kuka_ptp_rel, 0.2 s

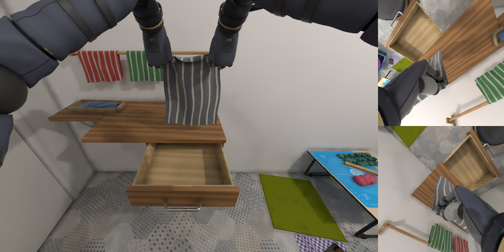R joints 137 17 -111 65 108 -76 -139, 674 -105 1152, 96 8 -27, -27 -2 -96, 0, tips 14 40 125, 23 50 126, 8 51 126, -12 47 122, -28 49 110. L joints 122 18 -82 65 85 -91 -138, 674 97 1152, 96 -9 -27, 27 -3 96, 0, tips 13 -41 125, 22 -47 125, 3 -48 126, -12 -47 122, -28 -49 109. Torso joints 486. Base. Head 0 33. Camera 139 0 1218, 84 0 -54, 0 -100 0

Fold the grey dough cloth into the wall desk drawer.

R: PTP_REL {A1 1.29, A2 -0.52, A3 -0.75, A4 1.60, A5 2.45, A6 -1.65, A7 1.16}
L: PTP_REL {A1 0.13, A2 2.02, A3 0.55, A4 3.07, A5 1.81, A6 -2.57, A7 1.07}
L: GRIP(0.2)
